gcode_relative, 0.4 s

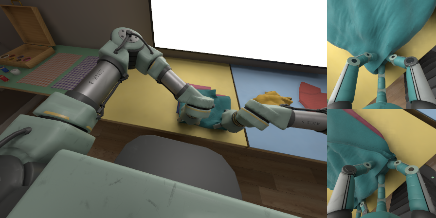R 425 -204 43, 37 1 -93, -93 -4 -37, 33, tips 0 -25 147, 21 12 147, -21 12 146. L 419 -33 43, 37 2 -93, -42 -89 -19, 22, tips 0 19 146, 16 -9 146, -17 -10 146. Base. Camera 96 16 543, 56 14 -81, 24 -97 0

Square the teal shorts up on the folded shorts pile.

T1 G91 G1 X-4.2 Y0.2 Z2.0 A0.0 B0.0 C0.0 S48.6
T1 M100 (thumb) 0.0 -6.4 0.0
T1 M100 (index) 4.9 2.7 -0.1
T1 M100 (middle) -5.7 2.8 -0.1
T2 G91 G1 X-4.1 Y0.0 Z2.1 A0.0 B0.0 C0.0 S41.3
T2 M100 (thumb) 0.0 9.8 0.2
T2 M100 (index) 8.7 -4.6 0.1
T2 M100 (middle) -7.8 -4.3 0.0
